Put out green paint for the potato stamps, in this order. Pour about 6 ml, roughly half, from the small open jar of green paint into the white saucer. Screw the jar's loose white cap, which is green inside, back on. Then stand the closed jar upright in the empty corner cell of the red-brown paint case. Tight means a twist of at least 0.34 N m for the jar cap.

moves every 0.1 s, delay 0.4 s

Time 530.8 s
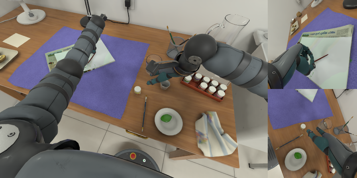C558 R530599306513593467474536590048t569588587i535646593m506655600r477648593l451624582e588555267 L437621382501600499597499476000t517459606i520447608m506456568r490459561l479460555e448573309

Lt499508497r500500502
Lt499503499
Ll500501501
hold
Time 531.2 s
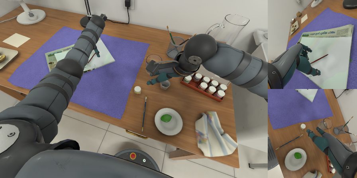C558 R530599306513593467474536590048t569588587i535646593m506655600r477648593l451624582e588555267 L437621382501600499597499476062t516505625i515399625m506456573r490460564l479460557e448574309

Lt500491502i500503501l500501501
Lt500488502i500509501
L501500497t500488501i500512501
L501501497t500489500i500511500
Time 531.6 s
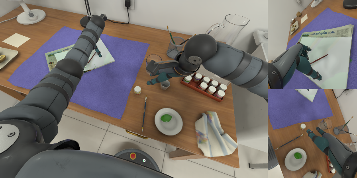C558 R530599306513593467474536590048t569588587i535646593m506655600r477648593l451624582e588555267 L437621382501600499597499476072t515513623i515396624m506456574r490460566l479460559e448574309

L500502498t500490500i500511500
L500502498t500489500i500511500
L501502498t500489500i500511500
L501502497t500490500i500511500
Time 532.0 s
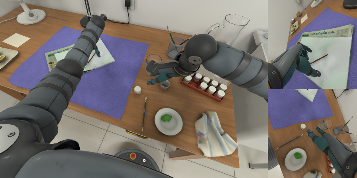C558 R530599306513593467474536590048t569588587i535646593m506655600r477648593l451624582e588555267 L437621382501600499597499476055t515501625i515406626m506456574r490460566l478461559e448574309

L500502497t500491500i500512500
L500502498t500491500i500512500
L500502498t500491500i500506500
L501501498t500499499i500504499
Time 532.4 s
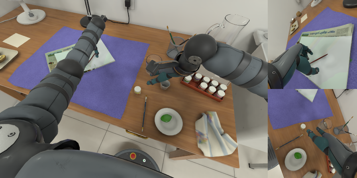C558 R530599306513593467474536590048t569588587i535646593m506655600r477648593l451624582e588555267 L437622382501600499597499476035t515488625i515420626m506456574r490460566l478461559e449574309

L500502497t500494498i500508498m500500498r500499498l501500498
L500502497t500499500i499501500m500501500r499500500l501500500
L500501497t500496500i500503500m500500499r500500499
Lt500494499i500504499m500500497r500500497l500499498
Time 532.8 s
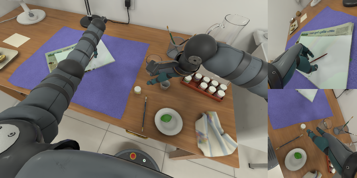C558 R530599306513593467474536590048t569588587i535646593m506655600r477648593l451624582e588555267 L437624383501600499597499476017t515477625i516433626m506456574r490460566l478461559e449574309

L501500498t500501500i500499500m500500501r500500501l500500501
Lt500501501i500496501m500500502l500500501
Lr500500502
Li499498500
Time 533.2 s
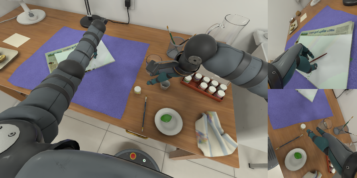C558 R530599306513593467474536590048t569588587i535646593m506655600r477648593l451624582e588555267 L437625382501600499597499476012t515473624i515437625m506457574r490460566l479461559e449574309

hold
hold
hold
hold
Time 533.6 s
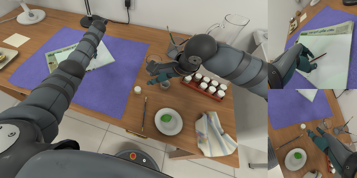C558 R530599306513593467474536590048t569588587i535646593m506655600r477648593l451624582e588555267 L437625382501600499597499476012t515472625i516435626m506456574r490460566l479461559e449574309

hold
hold
hold
hold
